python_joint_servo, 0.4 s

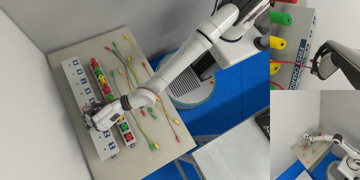R joints -14 55 74 59 -29 -105, 945 93 187, 60 -64 -47, 74 67 2, 0, tips 24 52 154, 27 79 157, 9 64 89, -15 61 79, -32 60 72. Torso joints 580. Base. Camera 849 273 891, -20 -25 -95, -89 45 7
arm.servo_j([-0.246, 0.967, 1.283, 1.030, -0.504, -1.830])
arm.gripper.move(0.000)
arm.move_thumb(0.024, 0.052, 0.154)
arm.move_index(0.027, 0.079, 0.157)
arm.move_middle(0.009, 0.064, 0.089)
arm.move_ring(-0.015, 0.061, 0.079)
arm.move_little(-0.032, 0.060, 0.072)
torso.move(0.580)
base.move(0.000, 0.000, 0.000)

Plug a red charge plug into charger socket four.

arm.servo_j([-0.252, 0.976, 1.283, 1.030, -0.522, -1.845])
arm.move_thumb(0.029, 0.062, 0.149)
arm.move_index(0.028, 0.068, 0.151)
arm.move_middle(0.009, 0.065, 0.087)
arm.move_ring(-0.015, 0.062, 0.077)
arm.move_little(-0.031, 0.060, 0.071)
